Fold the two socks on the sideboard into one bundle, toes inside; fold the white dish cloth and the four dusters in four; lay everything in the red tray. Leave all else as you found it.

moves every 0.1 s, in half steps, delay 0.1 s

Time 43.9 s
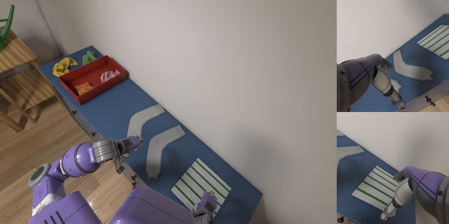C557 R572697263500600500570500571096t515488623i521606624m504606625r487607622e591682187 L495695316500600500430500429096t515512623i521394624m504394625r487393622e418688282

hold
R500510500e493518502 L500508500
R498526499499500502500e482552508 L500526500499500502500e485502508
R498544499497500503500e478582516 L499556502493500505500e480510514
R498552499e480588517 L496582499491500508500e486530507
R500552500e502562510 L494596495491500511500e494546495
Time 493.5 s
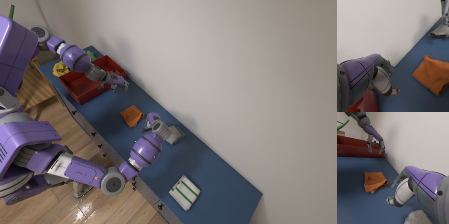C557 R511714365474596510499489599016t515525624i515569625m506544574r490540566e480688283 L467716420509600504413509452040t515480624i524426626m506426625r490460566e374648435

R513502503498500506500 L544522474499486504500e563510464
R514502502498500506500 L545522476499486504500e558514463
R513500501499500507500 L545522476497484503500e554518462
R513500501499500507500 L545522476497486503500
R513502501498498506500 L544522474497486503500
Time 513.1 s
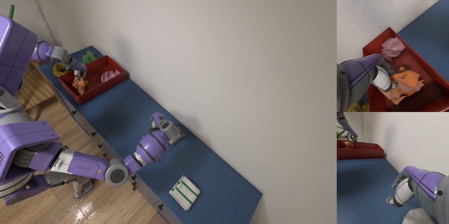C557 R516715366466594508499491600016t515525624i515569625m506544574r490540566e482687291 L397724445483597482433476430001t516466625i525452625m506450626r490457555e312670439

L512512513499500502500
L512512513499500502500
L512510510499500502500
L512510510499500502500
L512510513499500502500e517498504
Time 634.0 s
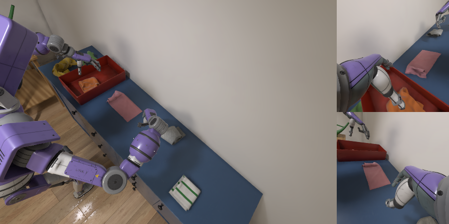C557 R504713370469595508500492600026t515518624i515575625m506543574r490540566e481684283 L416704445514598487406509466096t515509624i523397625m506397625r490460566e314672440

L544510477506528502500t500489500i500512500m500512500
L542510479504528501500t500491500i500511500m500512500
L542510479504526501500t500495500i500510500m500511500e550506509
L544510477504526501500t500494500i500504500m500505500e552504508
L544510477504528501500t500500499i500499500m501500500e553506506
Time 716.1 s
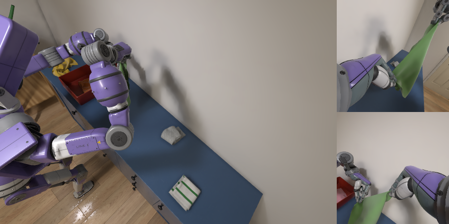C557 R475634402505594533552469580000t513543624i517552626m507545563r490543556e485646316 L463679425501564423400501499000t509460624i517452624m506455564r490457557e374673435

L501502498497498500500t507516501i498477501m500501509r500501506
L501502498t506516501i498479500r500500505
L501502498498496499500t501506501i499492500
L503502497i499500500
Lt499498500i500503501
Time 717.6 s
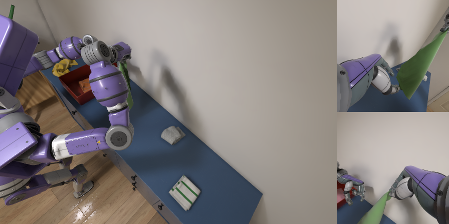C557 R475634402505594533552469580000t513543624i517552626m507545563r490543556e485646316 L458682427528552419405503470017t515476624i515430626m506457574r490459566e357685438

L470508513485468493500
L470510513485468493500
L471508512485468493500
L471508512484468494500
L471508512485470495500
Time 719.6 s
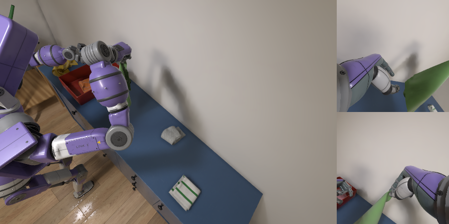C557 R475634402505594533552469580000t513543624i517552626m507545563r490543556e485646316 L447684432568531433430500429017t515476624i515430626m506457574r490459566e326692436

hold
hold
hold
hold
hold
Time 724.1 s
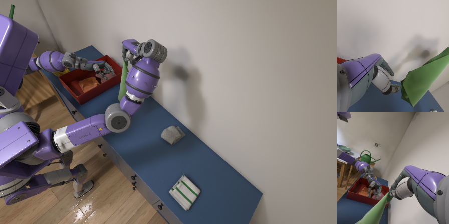C557 R478634405469593520446466577000t511544624i517551625m507545563r490543556e480646333 L450686425573531439436500423017t515476624i515430626m506457574r490459566e328696434

hold
hold
hold
hold
hold
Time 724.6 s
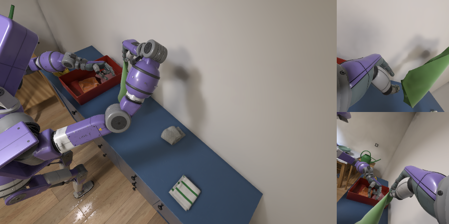C557 R478634405469593520446466577000t511544624i517551625m507545563r490543556e480646333 L450686425573531439436500423017t515476624i515430626m506457574r490459566e328696434

hold
hold
hold
hold
hold
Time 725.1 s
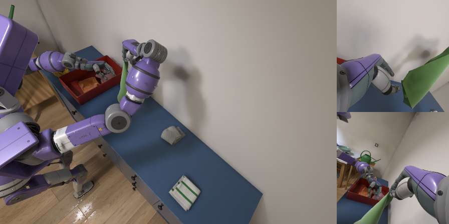C557 R478634405469593520446466577000t511544624i517551625m507545563r490543556e480646333 L450686425573531439436500423017t515476624i515430626m506457574r490459566e328696434

hold
hold
hold
hold
hold
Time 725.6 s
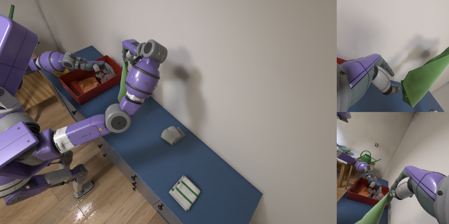C557 R478634405469593520446466577000t511544624i517551625m507545563r490543556e480646333 L450686425573531439436500423017t515476624i515430626m506457574r490459566e328696434

hold
hold
hold
hold
hold
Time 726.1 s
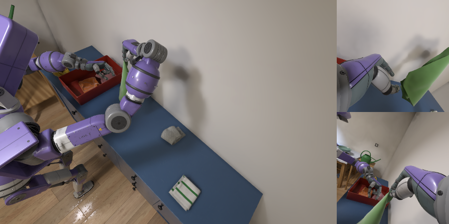C557 R478634405469593520446466577000t511544624i517551625m507545563r490543556e480646333 L450686425573531439436500423017t515476624i515430626m506457574r490459566e328696434

hold
hold
hold
hold
hold
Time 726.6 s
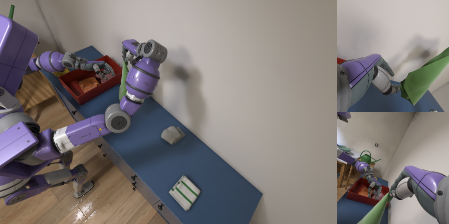C557 R478634405469593520446466577000t511544624i517551625m507545563r490543556e480646333 L450686425573531439436500423017t515476624i515430626m506457574r490459566e328696434

hold
hold
hold
hold
hold
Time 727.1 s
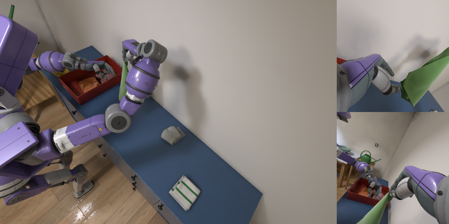C557 R478634405469593520446466577000t511544624i517551625m507545563r490543556e480646333 L450686425573531439436500423017t515476624i515430626m506457574r490459566e328696434

hold
hold
hold
hold
hold
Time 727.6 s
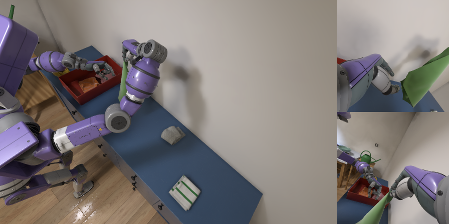C557 R478634405469593520446466577000t511544624i517551625m507545563r490543556e480646333 L450686425573531439436500423017t515476624i515430626m506457574r490459566e328696434

hold
hold
hold
hold
hold
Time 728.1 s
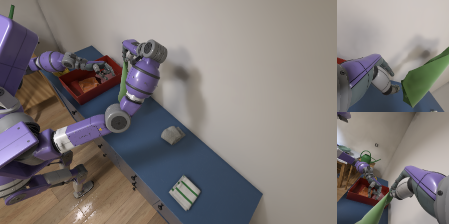C557 R478634405469593520446466577000t511544624i517551625m507545563r490543556e480646333 L450686425573531439436500423017t515476624i515430626m506457574r490459566e328696434

hold
hold
R495500493506492500500 L506496500500512500500t500497500i500504500
R491502489511486499500 L511492502500524500500t500495499i501507499
R489504488513482498500 L513488506500528500500t500499500i500503500
R488504487513482498500 L515488507500528500500t500496500i500505499
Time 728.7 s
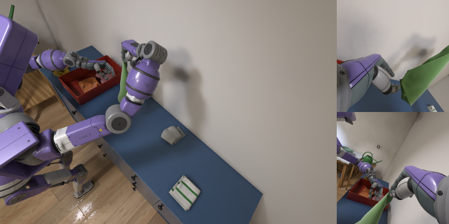C557 R477634403469592523441462571000t511544624i517551625m507545563r490543556e481649333 L451685424566531431428500431012t515473624i516435625m506457574r490459566e330692437

R486504485514482499500 L515488505500528500500t499500500i499499500
R488504484514482499500 L513488503500528500500
R489504485514480499500 L513486503500528500500
R488504487513480498500e502510494 L514488502500530500500t500501500
R486504488513482498500 L514488502500530500500
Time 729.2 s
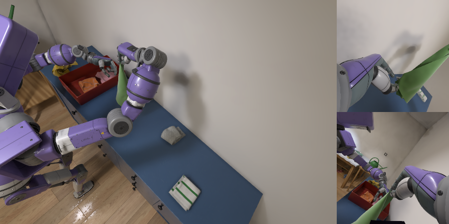C557 R474635400466589529429455554000t510544624i518550625m507545563r490543556e482653331 L454682425546531416412500452012t515472624i515434625m506457574r490459566e343692437

R488504487514482499500 L514488502500528500500
R489504485514482499500 L515488505501526498500
R488504487513482498500 L516488503503528500500
R488504487513482498500 L514488502502528501500
R489504488511482499500 L513490501500526500500
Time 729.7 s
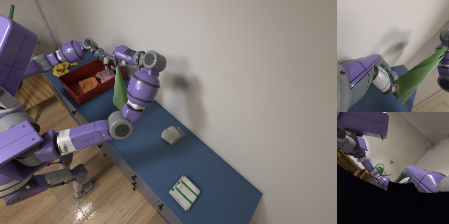C557 R470636396463586534420452535000t510544624i518550625m507545563r490543556e482657331 L457679425521531407403501478012t515473624i515434625m506457574r490459566e360687436

R494502492507490501500 L508494499500516500500
R497500497503496500500
hold
hold
hold
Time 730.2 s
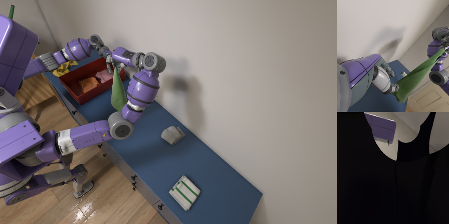C557 R469636395461585536418450527000t510544624i518550625m507545563r490543556e482658331 L458678425512531406401501487012t515473624i515434625m506457574r490459566e365685436

hold
hold
R500500500
hold
hold
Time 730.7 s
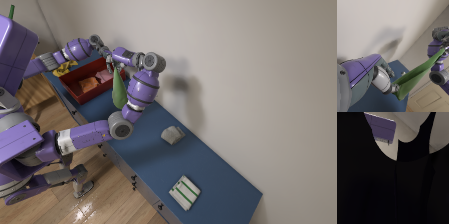C557 R469636395461585536418450528000t510544624i518550625m507545563r490543556e482658331 L458678425512531406401501487012t515473624i515434625m506457574r490459566e365685436

hold
hold
hold
hold
hold
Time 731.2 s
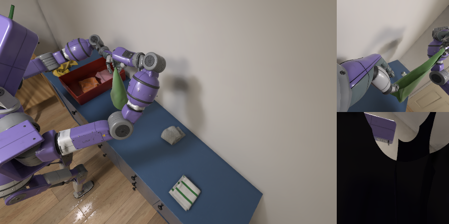C557 R469636395461585536418450528000t510544624i518550625m507545563r490543556e482658331 L458678425512531406401501487012t515473624i515434625m506457574r490459566e365685436

hold
hold
hold
hold
hold
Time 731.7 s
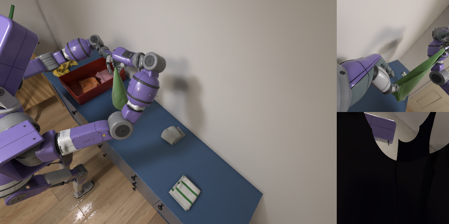C557 R469636395461585536418450528000t510544624i518550625m507545563r490543556e482658331 L458678425512531406401501487012t515473624i515434625m506457574r490459566e365685436

hold
hold
hold
hold
hold
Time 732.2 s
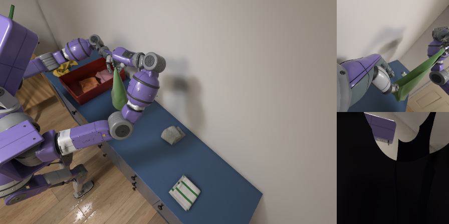C557 R469636395461585536418450528000t510544624i518550625m507545563r490543556e482658331 L458678425512531406401501487012t515473624i515434625m506457574r490459566e365685436

hold
hold
hold
hold
hold
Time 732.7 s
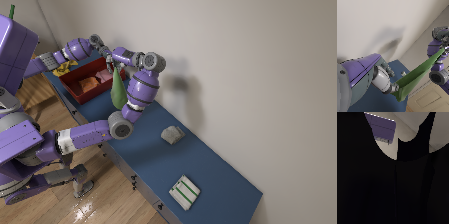C557 R469636395461585536418450528000t510544624i518550625m507545563r490543556e482658331 L458678425512531406401501487012t515473624i515434625m506457574r490459566e365685436

hold
hold
hold
hold
hold
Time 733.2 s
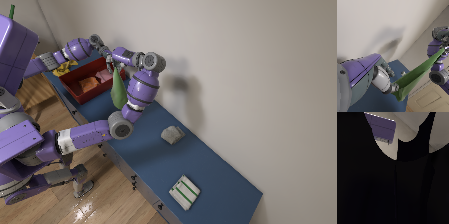C557 R469636395461585536418450528000t510544624i518550625m507545563r490543556e482658331 L458678425512531406401501487012t515473624i515434625m506457574r490459566e365685436

hold
hold
hold
hold
hold
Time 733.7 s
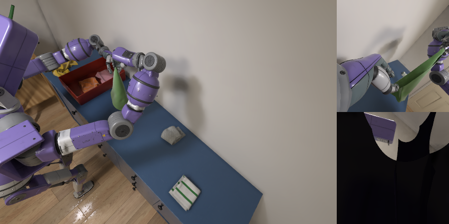C557 R469636395461585536418450528000t510544624i518550625m507545563r490543556e482658331 L458678425512531406401501487012t515473624i515434625m506457574r490459566e365685436

hold
hold
L505500491500508500500t500498500i500502500
L509500481500514500500t501497500i501503500
L511498475497516500500t501490498i502510497m500500498r500500498
L511498475497516500500t500501500i500501500m499500500r500500501
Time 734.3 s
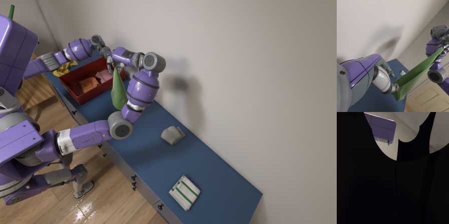C557 R469636395461585536418450528000t510544624i518550625m507545563r490543556e482658331 L459678423507531405400501492010t515471624i515436625m506457574r490459566e368684435

L511500475500516500500t500495499i500506499m500500499r500500499
L508500475500516500500t500503501i499496501m500500501r500500501
L508498475500516500500t500496499i500503499
L510498477500514500500t499503501i499496501
L504500480500510500500t500502501
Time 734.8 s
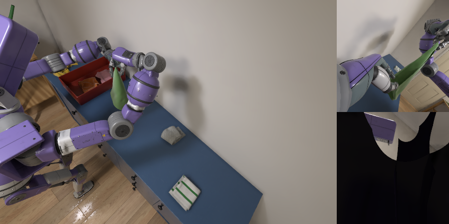C557 R469636395461585535418450528000t510544624i518550625m507545563r490543556e482658331 L461677417493530405400500507004t515467623i516440624m506457574r490459565e377681431

L499502483t500503501
L496506486e489506504
L498506487i500499500e488506505
L498506487
L498506487
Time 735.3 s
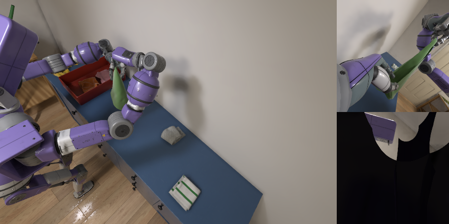C557 R469636395461585536418450527000t510544624i518550625m507545563r490543556e482658331 L461678412489530405401501512007t515469624i515438625m506457574r490459566e377681431

L496502486
L496504486
L498504487
L496506486
L497506485
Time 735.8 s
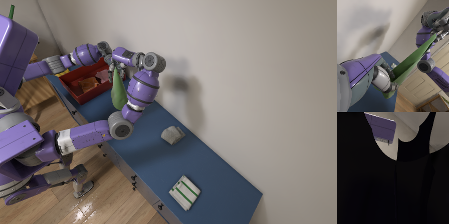C557 R469636395461585536418450528000t510544624i518550625m507545563r490543556e482658331 L460679408489530405401501512007t515469624i515437625m506457574r490459566e375684431

L498504487
L499502492
hold
hold
hold
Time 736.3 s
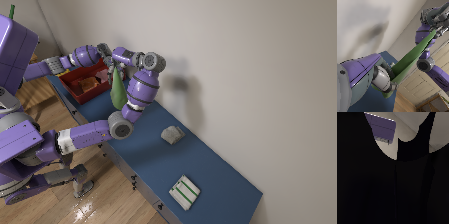C557 R469636395461585536418450528000t510544624i518550625m507545563r490543556e482658331 L460680406489530405401500512007t515469624i515437625m506457574r490459566e374686431

hold
hold
hold
hold
hold
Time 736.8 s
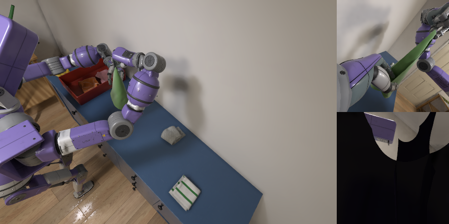C557 R469636395461585536418450528000t510544624i518550625m507545563r490543556e482658331 L460680406489530405401500512007t515469624i515437625m506457574r490459566e374686431

hold
hold
hold
hold
hold
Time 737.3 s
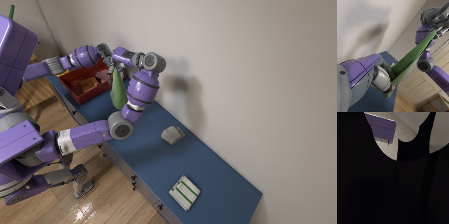C557 R469636395461585536418450528000t510544624i518550625m507545563r490543556e482658331 L460680406489530405401500512007t515469624i515437625m506457574r490459566e374686431

hold
hold
L497502497
L495502496
L493502496
L493502496
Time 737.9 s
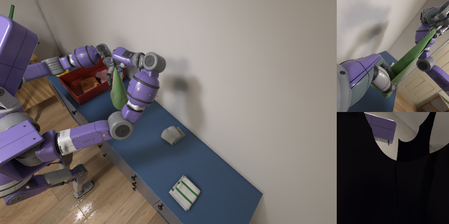C557 R469636395461585536418450528000t510544624i518550625m507545563r490543556e482658331 L459680405489530405401501512007t515469624i515437625m506457574r490459566e373687431

hold
hold
hold
hold
Lt500496500i500504500
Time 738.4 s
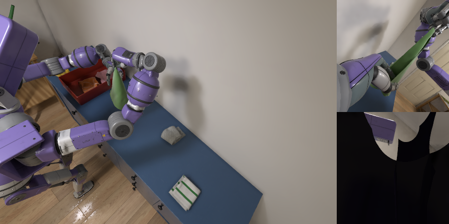C557 R469636395461585536418450528000t510544624i518550625m507545563r490543556e482658331 L458681405489530405401500512007t515469624i515437625m506457574r490459566e372688431

hold
Lt500496500i501504500
Lt500496500i501505500
Lt500496500
Lt500496500i500505500
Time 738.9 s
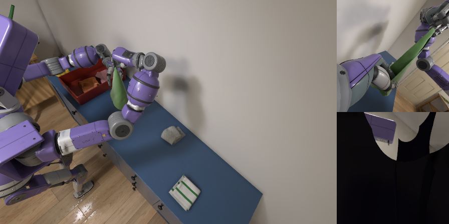C557 R469636395461585536418450528000t510544624i518550625m507545563r490543556e482658331 L458681405489530405401500512000t515464624i516443626m506457574r490459566e372688431

Lt500496500i500505500
Lt499496500i500505500
Lt500496500i501506499
Lt500494500i501507498
Lt500493499
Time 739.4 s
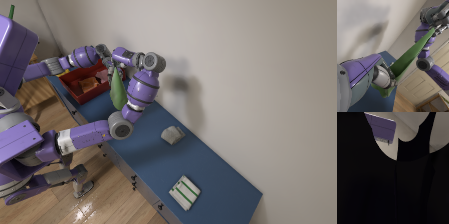C557 R469636395461585536418450528000t510544624i518550625m507545563r490543556e482658331 L458681405489530405401500512000t515461625i516447626m506457574r490459566e372688431

Lt500493498
Lt500493497i501508497m500500497r500500498
Lr500500497
Lm500500497
Li501508498m500500497r500500497
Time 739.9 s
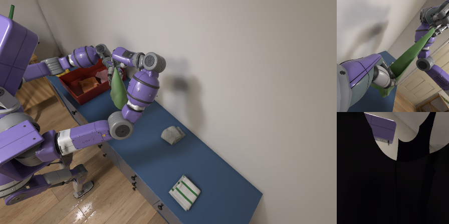C557 R469636395461585536418450528000t510544624i518550625m507545563r490543556e482658331 L458681405489530405401500512000t515461625i516447626m506456571r490459563e372688431

hold
hold
Lm500500499
hold
L499500502
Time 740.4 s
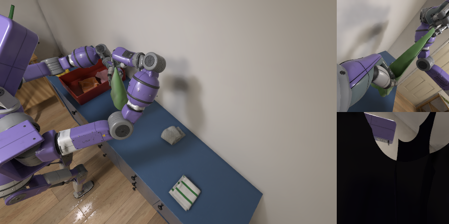C557 R469636395461585536418450528000t510544624i518550625m507545563r490543556e482658331 L458681405489530405401500512000t515461625i516448626m506456569r490459561e372688431

L498502506
L498502509
L498502509
L498502509
L496502510
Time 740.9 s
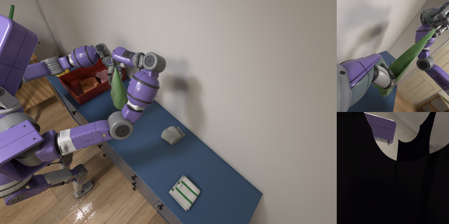C557 R469636395461585536418450528000t510544624i518550625m507545563r490543556e482658331 L458681407489530405401500512000t515461625i516447626m506456568r490459561e372687431

L496502510
L498504509
L496504507
L495504506503498500500
L493506505
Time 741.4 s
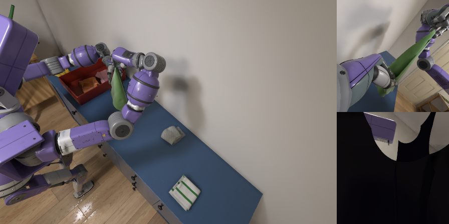C557 R469636395461585536418450528000t510544623i518550625m507545563r490543556e482658331 L457682409489530405401501512000t515461625i516447626m506456568r490459561e372687432

L493506505503496500500
L495508506503496500500
L493508505504498501500
L493508505504498501500
L493508505503498500500
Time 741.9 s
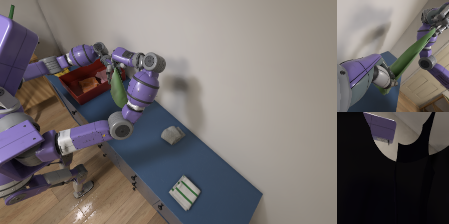C557 R469637395461585536418450528000t509544623i518549625m507545563r490543556e482659331 L455683410492533406400500509000t515461625i516447626m506456568r490459561e368688433

L493510505503498500500
L495510506504496501500
L493510508504496501500
L492510506503498500500
L493508505504498498500t498493498
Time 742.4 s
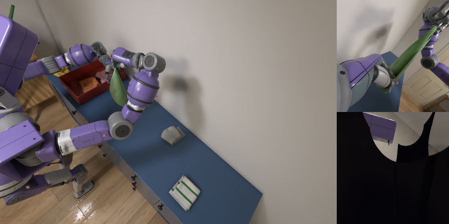C557 R469637395461585536418450528000t509544623i518549625m507545563r490543556e482659331 L454684411495535407400500506000t517460625i516447626m506456568r490459561e366689434

L493510505
L495510503503498500500
hold
L499506502502500501500
hold
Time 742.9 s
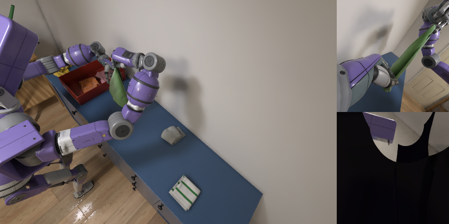C557 R468637395461585536418450528000t509544623i518549625m507545563r490543556e482659331 L453685412496537407400501505000t518460625i516447626m506456568r490459561e364689434

hold
hold
hold
hold
hold
